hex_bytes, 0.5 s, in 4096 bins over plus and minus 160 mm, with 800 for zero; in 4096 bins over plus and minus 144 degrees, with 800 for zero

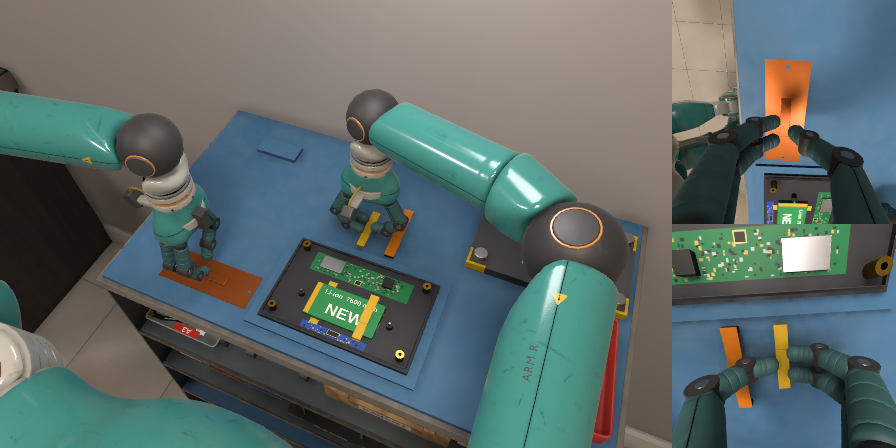R 29 685 519, -2 100 -1, -91 -1 42, 7, tips 0 -14 130, 12 11 131, -12 11 130. L -223 639 433, 1 100 1, 41 -1 91, 8, tips 0 13 146, 12 -12 147, -12 -12 146. Base. Camera 700, -3 79 61, 100 4 0

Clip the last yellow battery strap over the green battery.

80480178D800800800FFF8008117FB800800800800800800800800800800800800F0B800800800800800800800800800800800800
